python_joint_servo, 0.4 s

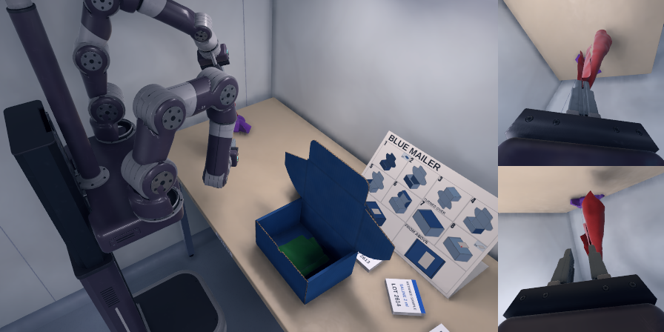R joints -12 23 59 112 -39 -89 -9, 382 23 192, 60 77 -21, -79 62 0, 30. L joints -14 1 12 110 -28 43 94, 450 167 366, 36 24 -90, -84 50 -20, 2. Torso joints 805. Base. Camera -64 -870 951, 38 65 -66, 85 -53 -3
right.servo_j([-0.212, 0.402, 1.038, 1.952, -0.675, -1.551, -0.157])
right.gripper.move(0.030)
left.servo_j([-0.241, 0.017, 0.206, 1.915, -0.484, 0.753, 1.635])
left.gripper.move(0.002)
torso.move(0.805)
base.move(0.000, 0.000, 0.000)

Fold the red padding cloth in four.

right.servo_j([-0.161, 0.441, 0.954, 1.866, -0.873, -1.443, -0.091])
right.gripper.move(0.016)
left.servo_j([-0.239, -0.019, 0.213, 1.953, -0.488, 0.745, 1.637])
left.gripper.move(0.000)
